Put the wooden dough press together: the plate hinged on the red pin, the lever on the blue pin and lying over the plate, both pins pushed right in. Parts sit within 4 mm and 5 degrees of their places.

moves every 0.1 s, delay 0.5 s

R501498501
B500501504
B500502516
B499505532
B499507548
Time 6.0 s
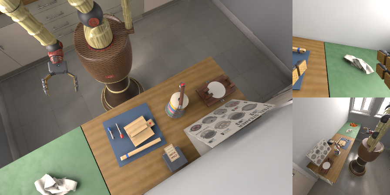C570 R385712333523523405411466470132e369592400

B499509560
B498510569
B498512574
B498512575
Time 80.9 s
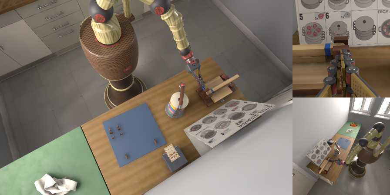C570 R600768375547535419414501450000e516653430

R485470523507500504540
R483466526509500505540
R486467522510501505540
R490474517509501505540
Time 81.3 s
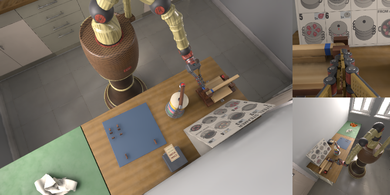C570 R600768375547535419414501450000e515653430

R494483511506500504540
R496489507503500502540
R496494503
R498496502501500500500
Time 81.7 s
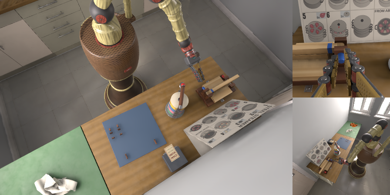C570 R595757383545546424414501449017e510638433

hold
R498497500
hold
hold
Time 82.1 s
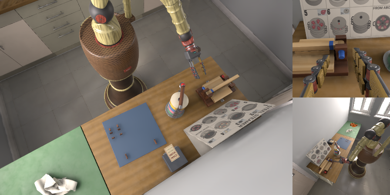C570 R593751388543554427414501450052e506626434

hold
hold
hold
hold
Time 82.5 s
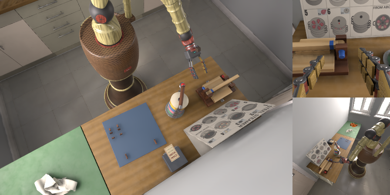C570 R593751388543554428414501450070e505625435

hold
hold
hold
hold
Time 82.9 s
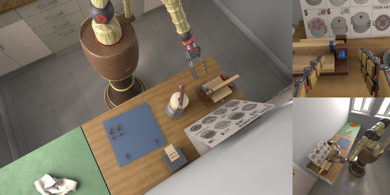C570 R593751388543554428414501450070e505625434

hold
hold
hold
hold
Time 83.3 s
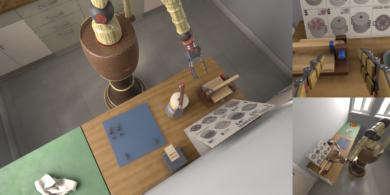C570 R593751388543554428414501450070e505625434

done
